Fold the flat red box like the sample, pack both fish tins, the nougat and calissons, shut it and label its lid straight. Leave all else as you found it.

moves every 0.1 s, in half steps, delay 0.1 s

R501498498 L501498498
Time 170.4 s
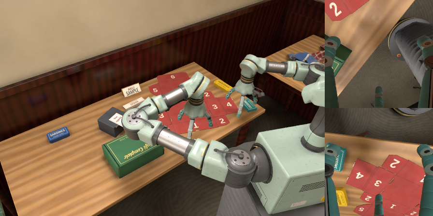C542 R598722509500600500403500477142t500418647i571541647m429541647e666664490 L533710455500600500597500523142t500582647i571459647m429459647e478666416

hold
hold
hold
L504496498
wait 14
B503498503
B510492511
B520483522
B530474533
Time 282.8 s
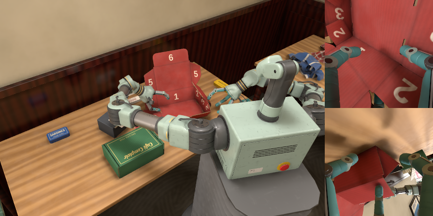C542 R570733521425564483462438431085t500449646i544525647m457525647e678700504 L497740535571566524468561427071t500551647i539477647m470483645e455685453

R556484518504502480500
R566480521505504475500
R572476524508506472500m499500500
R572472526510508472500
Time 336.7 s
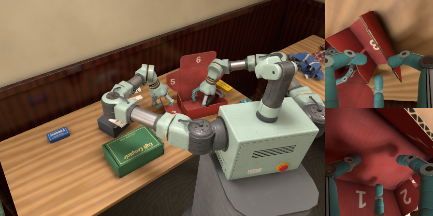C542 R553745535475596493411474464075t500454647i539522647m461523646e632668518 L504732521539591514414542471042t500526630i527484632m473484632e452673450

Lt500508505
hold
Rt500499501
hold
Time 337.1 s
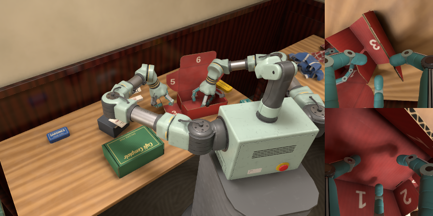C542 R553745535475596493411474464075t500454647i539522647m461523646e632668518 L504732521539591514414541471045t500529630i527484632m473484632e452673450

L500504497t500509509i505497506m495497506
L481486489500500497500t500518518i511494514m489494514
Rt500499501 L459472481502500491500t500532518i511494511m488494511
L436480470506502474500i510494507m490494507
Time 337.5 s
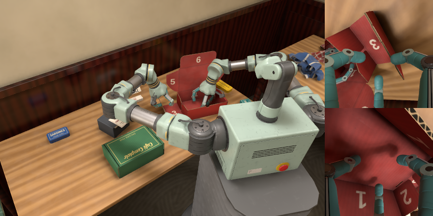C542 R553745535475596493411474463074t500454646i539522647m461523646e632668518 L503730521539591514414541471055t500533636i532481639m468481640e452672449

Rt500499502 L430498465511502459500t500516503
Rt500499502 L430520465516500450500t500494498m497498501
L452542473517500452500t500489498
L489558491515498460500t500491498
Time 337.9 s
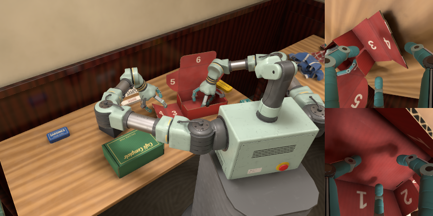C542 R553745536475596493411474464074t500455647i539522647m461523646e632668518 L493729515555582517422558474087t500559649i542476646m458476646e446675437

L529556506511498468500t500496499e506542502
L564540520508498478500e512532520
L582522524e516524534
L589508528500500503500
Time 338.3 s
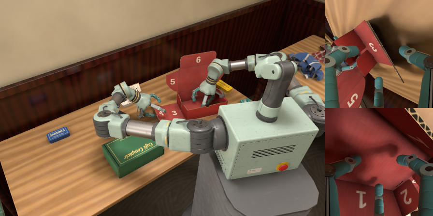C542 R553745536475597493411474464074t500455647i539522647m461523646e632667518 L495738515571567523437574479082t500549647i542475646m458476646e446683434

L587498526496500515500
Rt500499501 L586490528491500529500
L583482525488500539500
L576474525483500548500
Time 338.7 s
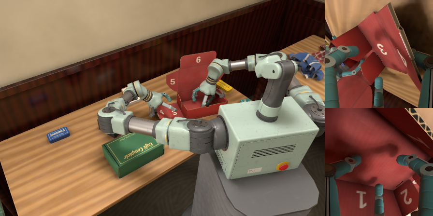C542 R553745536475597493411474464074t500455647i539522647m461523646e632667518 L509739520567571522433570478082t500550647i542475646m458476646e449683441

L569470521482500553500t500497499
L564470520482500556500t500496499
L563474519482500558500t500498500
L566476521482500558500t500496500i495502500m505502500
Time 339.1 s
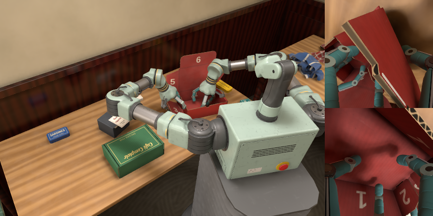C542 R553745536475597493410474464074t500455647i539522647m461523646e632667518 L520736524544589514416546472083t500551646i542476646m458476646e456673457

L553476518483500551500t500493500i490505499m510505499
L509470502492500528500t500494500i493504500m507504500
L461462488501500498500t500494500i495502500m505502500
L422454474509500476500i499500500m501500500
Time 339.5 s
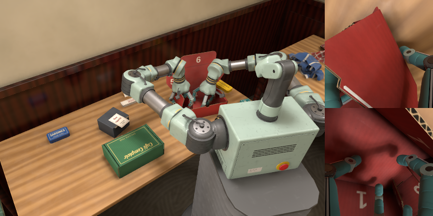C542 R553745536475596493411474464073t500456647i539522647m461523646e632667518 L528732526517598505407518469069t500547646i535480646m465480646e470662472

L411452469511500465500t500499500i506497501m494497501
L409454468512500461500t500504500i509495501m491495501
Rt500498501 L409460471512500461500t500506500
L409468471512500461500t500503500
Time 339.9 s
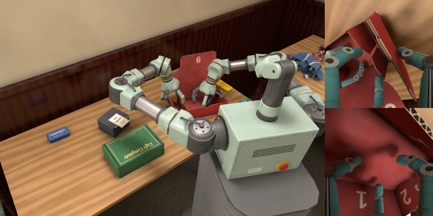C542 R553745536475596493411474464074t500455647i539522647m461523646e632667518 L515724522533594511411535471073t500546647i538478647m462478647e457663457

L409480465513504466500
L418492452514516483500
L426502435517528499500
L436510423518538513500
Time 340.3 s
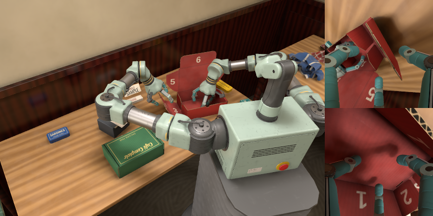C542 R553745536475596493411474464074t500455646i539522647m461523646e632667518 L500720516551584517419553476081t500549647i542476647m458476647e447668440

L447512427518536515500
L466508450513526513500
hold
hold
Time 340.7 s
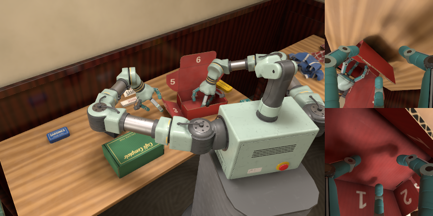C542 R553745535475596493411474464074t500455646i539522647m461523646e632667518 L490722504548586516413549498081t500549647i542476647m458476647e444669427

L501498498
hold
L501498498t500498500i499501500m501501500
R498518493 L496510489502508504500t500496500i495503499m505503499
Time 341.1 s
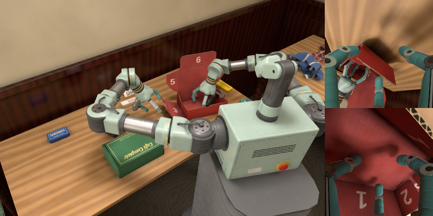C542 R553745536475596493411474464074t500455646i539522647m461523646e632667518 L489722504547587516412548500081t500549647i542476647m458476647e443668427

Rt500499502 L492528475505516512500t500499500i499500500m501500500
L493546468507522514500t500495499i494503499m506503499
L498556472507518514500t500487498i485509497m515509497e496508492
L510550485505512507500t500499500i500501500m500501500
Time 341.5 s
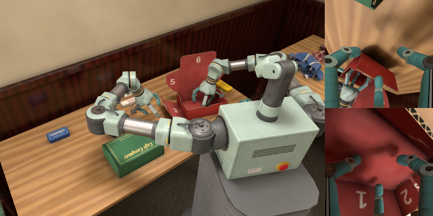C542 R553745536475597493411474464074t500455647i539522647m461523646e632667518 L488727500544589514410543509071t500544646i537478646m463478646e443669425

L524536499503506500500i505497501m495497501
L536518510504502493500
L545506514503500490500
Rt500499501 L550498516506500484500
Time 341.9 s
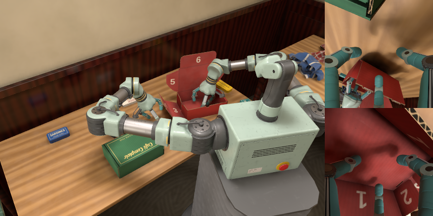C542 R553745536475597493410474464074t500455647i539522647m461523646e632667518 L492734500544588514411543513073t500544646i538478647m462478647e443671425

L554494517506500477500
L557494516509500471500
L560492519511500468500
L563498519511500465500
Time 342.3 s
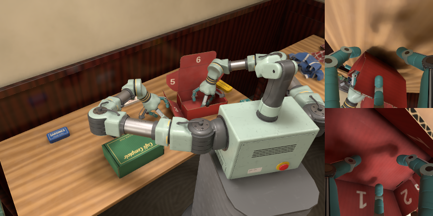C542 R553745536475597493410474464074t500455647i539522647m461523646e632667518 L501733503556581518417554515074t500545646i539477647m461478647e444673427

L566502521512500463500
L569506521510500466500
L572502524510500472500
L574498523510500482500
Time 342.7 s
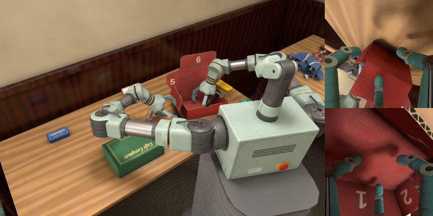C542 R553745536475597493410474464074t500455647i539522647m461523646e632667518 L512733506571567523429568519074t500545646i539477647m461478647e444678429

L573494522514498493500e511510533
L573494519520498504500e510500532
L568496518529496512500e508492528
L563500519531492519500
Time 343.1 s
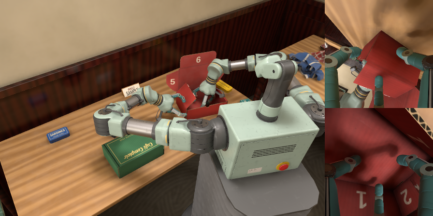C542 R553745536475597493410474464074t500455647i539522647m461523646e632667518 L524732510573562529432568525074t500545646i539477647m461478646e446681434

L553502521529486522500
L539500525517478520500e512480539
L525498529504470514500e515484541
L514502527490468515500
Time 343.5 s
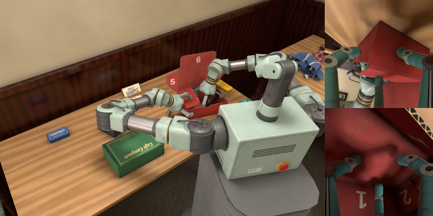C542 R553745536475597493410474464074t500455647i539522647m461523646e632667518 L532733514562564544422556528074t500545646i539477647m461477647e448678439

L510510519480470520500
L512516510475476526500
L513520506474478528500i499501500m501502500
L512516505478484523500
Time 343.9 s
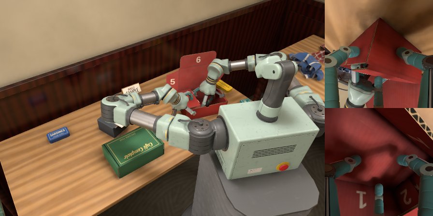C542 R553745536475597493411474464074t500455647i539522647m461523646e632667518 L534734517547575546413549510076t500545646i541477647m461476647e451676447

hold
Rt500499501 Li497501500m501502500
Li497501500
hold
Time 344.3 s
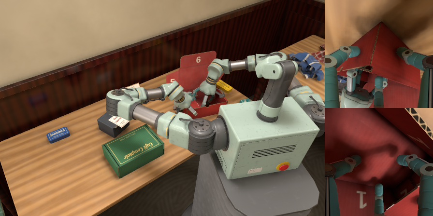C542 R553745536475596493411474464074t500455647i539522647m461523646e632667518 L534736518539582543409542502076t500545646i541477647m460477646e455674454

Li496501500m501502500
L500504500495498503500t500494494i499500500m500501500
L504514495483498511500t500489491
L505524494470500517500t500489492i497502500m503502500
L508526494463502519500t500495502i490506499m510505499
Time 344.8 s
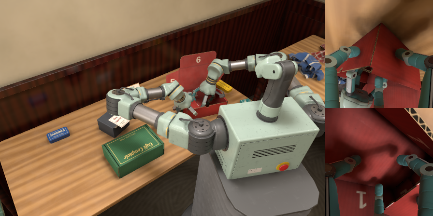C542 R553745536475597493411474464074t500455646i539522647m461523646e632667518 L534737517537584540409540500072t500539641i540476647m460477646e456674456

L506526492460504516500t500502505m512506498
L505524494461504512500t500501504m512506498
L501522493461506509500t500497499i496502499m507504498
Re507522501 L499518492460506508500t500494498i497502499e539486543
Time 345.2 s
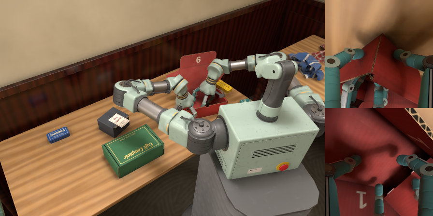C542 R553745536475596493411474464074t500455646i539522647m461523646e632667518 L535741516529593521405531494060t500539643i533481646m469481645e462670464

L498512490461506506500t500494498i495503499m502503499e539488541
L498508490461502503500t500496498i494503498m503504498e539492538
L496508489462500502500t500497498i495503497m504505497
L496506489463502500500t500496498i496503498m506504498
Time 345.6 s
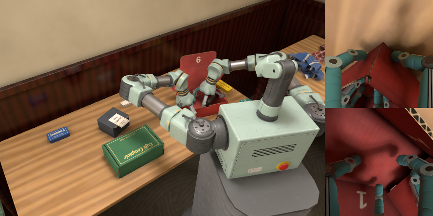C542 R553745536475596493411474464074t500455646i539522647m461523646e632667518 L534744514526597499404525490050t500533641i528484645m471483644e468668471

L496506489466502500500t500496498i496503498m506504497
L496506489470504501500t500496498i496502498m506504497
L496508489474502499500t500497498i496502498m506505497
L495510491480502499500i497502498m507505497
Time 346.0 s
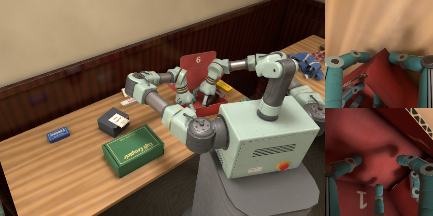C542 R553745536475596493411474464073t500456646i539522647m461523646e632667518 L534745512525594479404523486040t500528639i523487642m475484642e473668476

L495512491484502497500t500498498i497502498m507506497
L494518492487502497500t500497498i497502498m507506497
Rt500497502 L495520493491500498500t500494494i493504487m511509485
L494518495t500493490i493504487
